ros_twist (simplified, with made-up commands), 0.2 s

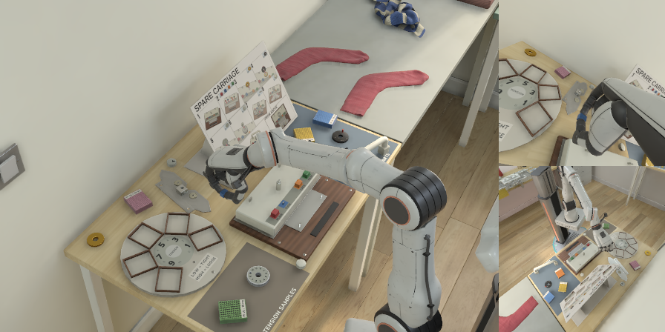R 554 -337 94, 3 -2 -100, 86 -52 4, 2, tips 25 50 154, 26 82 156, 9 64 89, -15 60 80, -31 60 72. Base. Camera 277 847 1391, 12 -71 -70, -98 -19 1

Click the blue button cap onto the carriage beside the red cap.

twist: {linear: {x: -0.218, y: -0.053, z: -0.018}, angular: {x: 0.01, y: -0.01, z: 0.31}}
gripper: {position: 0.000}
thumb: {thumb_x: 0.000, thumb_y: 0.000, thumb_z: 0.000}
index: {index_x: 0.000, index_y: 0.000, index_z: 0.000}
middle: {middle_x: 0.000, middle_y: 0.000, middle_z: 0.000}
ring: {ring_x: 0.000, ring_y: 0.000, ring_z: 0.000}
little: {little_x: 0.000, little_y: 0.000, little_z: 0.000}
cmd_vel: {linear: {x: 0.000, y: 0.000}, angular: {z: 0.00}}
